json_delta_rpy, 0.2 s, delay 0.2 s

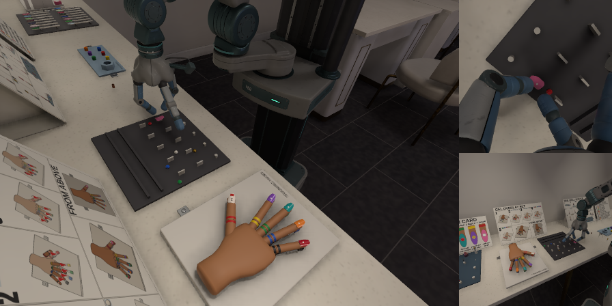R 467 -134 58, 0 0 -100, 97 -25 0, 15, tips 0 -17 157, 124 0 138, 0 17 157, -124 0 138. Base. Camera 860 379 510, -60 -38 -70, -61 79 9

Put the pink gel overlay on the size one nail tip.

{"arm": {"position": {"x": 0.7, "y": -0.1, "z": -4.7}}}
